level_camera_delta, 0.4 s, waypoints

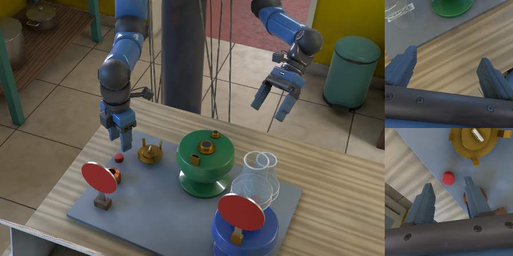R -168 956 977, 0 100 0, 65 0 -76, 46. L 238 913 1066, -49 66 -56, -51 30 80, 94. Base. Camera 1040, 2 68 73, 100 -3 0

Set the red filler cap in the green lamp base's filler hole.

R494511498500500500500 L500500500 B500500500
